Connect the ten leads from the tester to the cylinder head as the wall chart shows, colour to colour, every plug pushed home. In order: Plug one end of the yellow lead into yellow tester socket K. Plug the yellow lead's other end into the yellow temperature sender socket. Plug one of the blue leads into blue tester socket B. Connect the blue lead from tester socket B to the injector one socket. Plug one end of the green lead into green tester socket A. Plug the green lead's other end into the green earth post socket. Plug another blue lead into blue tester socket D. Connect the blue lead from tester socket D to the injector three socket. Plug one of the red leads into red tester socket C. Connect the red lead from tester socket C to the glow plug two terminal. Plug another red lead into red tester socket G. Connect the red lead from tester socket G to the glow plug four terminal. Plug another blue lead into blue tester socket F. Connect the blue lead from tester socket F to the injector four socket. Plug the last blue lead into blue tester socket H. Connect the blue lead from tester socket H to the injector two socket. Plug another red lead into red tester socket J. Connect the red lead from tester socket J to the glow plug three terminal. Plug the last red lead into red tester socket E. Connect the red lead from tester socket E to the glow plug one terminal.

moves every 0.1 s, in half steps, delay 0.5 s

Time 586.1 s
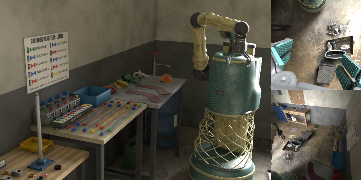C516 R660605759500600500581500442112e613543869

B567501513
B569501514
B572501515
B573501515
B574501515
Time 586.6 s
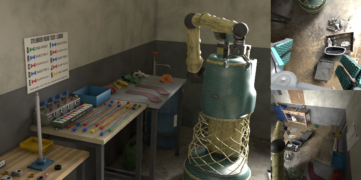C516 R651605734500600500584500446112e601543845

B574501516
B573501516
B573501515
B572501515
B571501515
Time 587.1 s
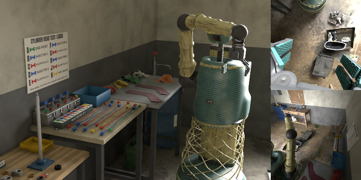C516 R639605696500600500587500451112e580543801

B569501515
B567501514
B563501513
B560501513
B556501512
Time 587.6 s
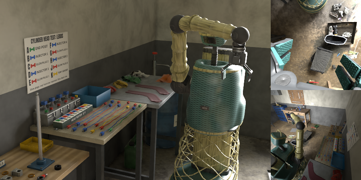C516 R631605664500600500590500456112e568543769

B552501510
B548501509
B544500508
B538500507
B532500508
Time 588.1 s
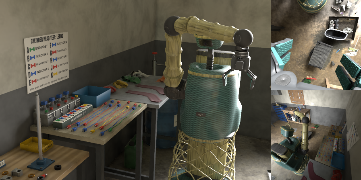C516 R624605629500600500592500461112e554543727

B527500506
B522500505
B515500504
B509500502
B504500501
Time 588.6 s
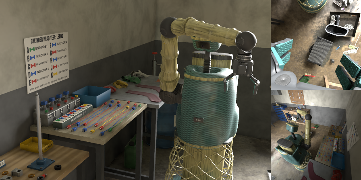C516 R621605608500600500593500464112e548543704

hold
hold
hold
B502500500
B507500499
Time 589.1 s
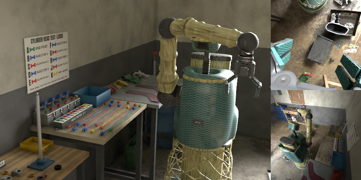C516 R620605601500600500594500465112e546543696

B515500497
B523500496
B530500495
B538500493
B545500492
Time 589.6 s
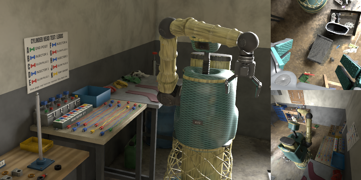C516 R620605600500600500594500465112e545543695

B551499491
B557499491
B562499492
B565499491
B568499491
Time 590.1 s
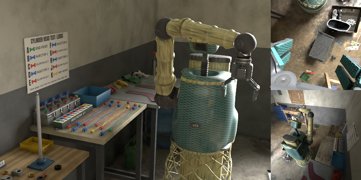C516 R610605583500600500593500463112e538543679

B571499491
B572499490
B571499490
B570499490
B569500490
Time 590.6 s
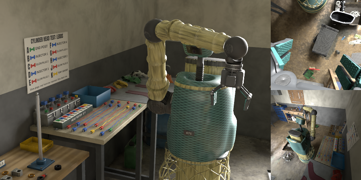C516 R593605556500600500592500460112e526543657

B566500491
B562500490
B558499490
B553500491
B547500494
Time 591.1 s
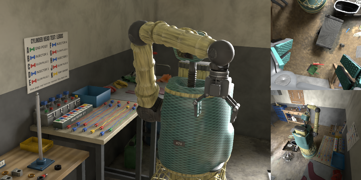C516 R569605518500600500590500456112e504543619

B540500494
B534500494
B525500496
B517500497
B509500498
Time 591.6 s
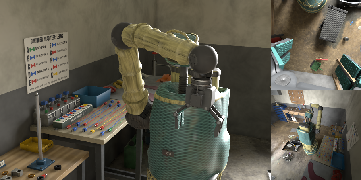C516 R551605493500600500589500454112e491543598

B503500498
B500500495
B500500488
B500500481
B499500474
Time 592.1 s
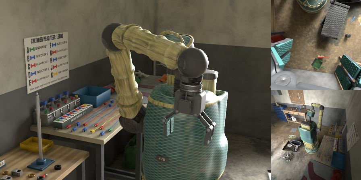C516 R542605481500600500588500452112e482543585

B499500468
R499498502 B500500462
B500500456
B500500451
B500500446
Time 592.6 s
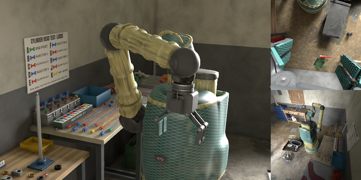C516 R535605481500600500585500448112e480543587

R500500500 B500500440
B500500435
B500500431
B500500429
B500500424
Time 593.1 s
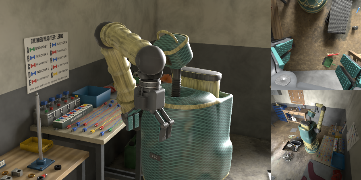C516 R506605489500600500575500433112e471543604

B500500422
B500500419
R500498502 B500500419
B500500417
B500500415
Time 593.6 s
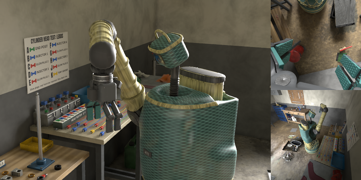C516 R469605507500600500555500416112e465543628

R500500502 B500500415
B500500415
B500500416
B500500417
B500500419
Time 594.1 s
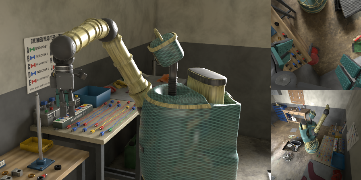C516 R436605538500600500529500404112e465543651

B500500422
B500500424
B500500428
B500500431
B500500435
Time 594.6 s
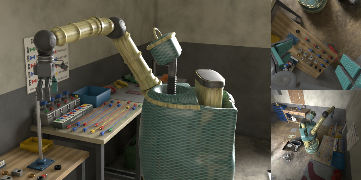C516 R410605582500600500498500400112e474543681

R500500498 B500500439
B500500445
B500500450
B500500455
R500500498 B500500461
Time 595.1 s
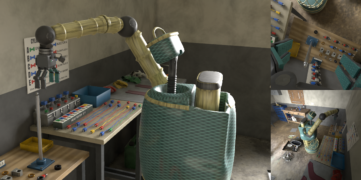C516 R400605629500600500468500405112e492543706

B500500468
B500500473
R501498498 B500500480
B500500487
R499500496 B500500494
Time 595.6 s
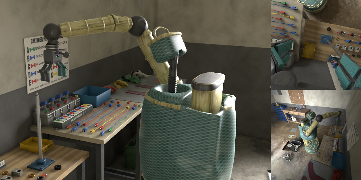C516 R401605656500600500453500412112e503543715

hold
hold
hold
R500500500
R500510500e500510500
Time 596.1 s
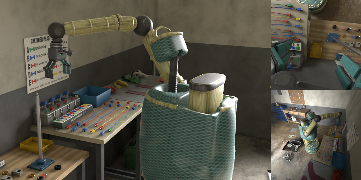C516 R403605668500600500446500416112e511543720

R500526500e500526500
R500540500e500538500
R500550500e500542500
R500550500e500542500
R500546500e500542500
R500538500e500542500
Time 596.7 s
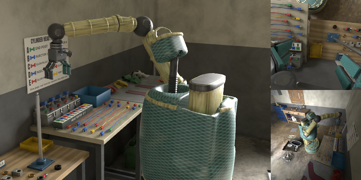C516 R402608667500600500446500416112e511545720

R500540498e500542500
R500540498e500542500
R500534502e500540502
R500518502e502532501
hold
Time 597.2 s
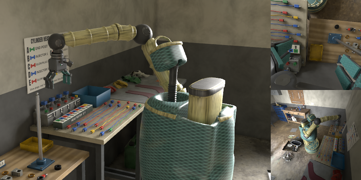C516 R402620668500600500446500416112e511555720

hold
hold
hold
R502504508500498498488
R511518545502490491500
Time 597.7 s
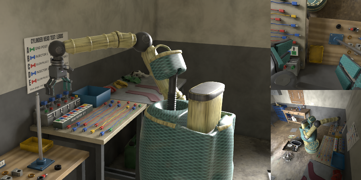C516 R402627668500600500446500416112e511565720

R519536588506480482500
R524544607505476478500e491524564
R525544609507476478500e492528568
R525542609507476478500e492526562
R525542609507476478500e493526555
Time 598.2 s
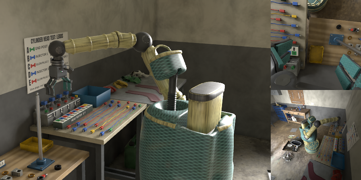C516 R403628669501600501447501415108e511566720

R525542609507474478500e494528553
R525542611507474478500e496528550
R525542611509476477500e495526548
R523542610509476477500e496526544
R523544610509476477500
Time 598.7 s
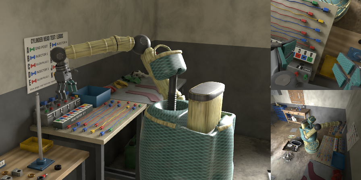C516 R410641701521597509471515406100e509573740

R523540602507476480500e503506512
R515524562505484486500e504492491
R505504519
hold
hold
